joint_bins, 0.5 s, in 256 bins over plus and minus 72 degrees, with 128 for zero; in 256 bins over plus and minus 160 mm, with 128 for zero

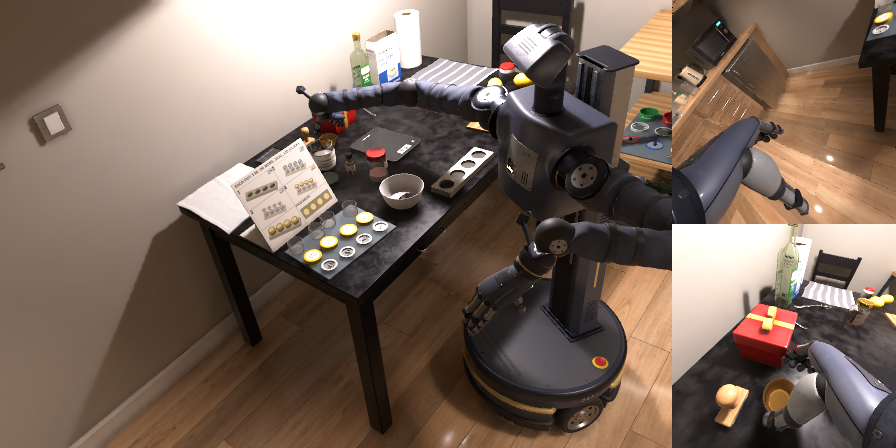R joints 69 70 -64 56 36 -99 139, 451 -774 832, 24 -40 -88, -86 -50 0, 80, tips 15 -1 124, 22 94 125, 4 94 125, -12 95 121, -27 94 107. L joints 47 99 -31 121 93 -65 18, 430 400 940, 0 0 -100, -99 17 0, 96, tips 15 12 123, 21 -106 124, 4 -106 125, -13 -107 122, -28 -104 102. Torso joints 532. Base. Camera 875 1123 1875, -16 -77 -61, -94 31 -15

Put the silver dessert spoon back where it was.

132 131 129 135 126 123 123 147 128 138 128 128 117 128 128 118 128 128 118 128 128 119 130 128 128 128 128 128 128 128 255 128 128 128 128 128 128 128 128 128 128 128 128 128 128 128 128 128 128 128
